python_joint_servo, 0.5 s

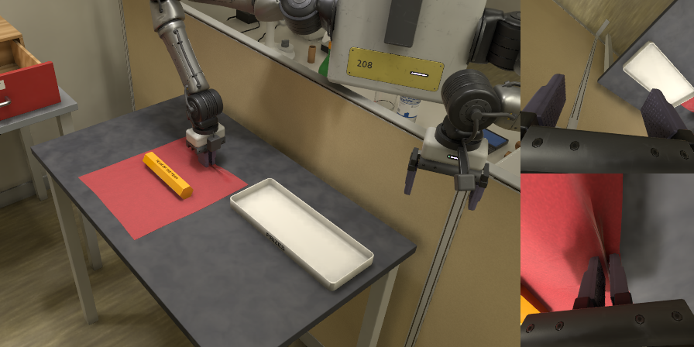R joints 43 96 -111 131 36 -42 0, 139 -448 13, 0 0 -100, -87 50 0, 10. L joints 91 39 -82 114 94 -97 76, 460 141 327, 0 0 -100, 0 -100 0, 94. Torso joints 368. Base. Camera 1221 71 876, -76 -25 -60, -34 94 4
right.servo_j([0.755, 1.677, -1.933, 2.284, 0.623, -0.729, -0.008])
right.gripper.move(0.010)
left.servo_j([1.588, 0.681, -1.433, 1.997, 1.645, -1.701, 1.322])
left.gripper.move(0.094)
torso.move(0.368)
base.move(0.000, 0.000, 0.000)

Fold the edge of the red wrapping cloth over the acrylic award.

right.servo_j([0.759, 1.670, -1.922, 2.270, 0.640, -0.734, -0.018])
right.gripper.move(0.000)
left.servo_j([1.589, 0.681, -1.432, 1.996, 1.646, -1.702, 1.321])
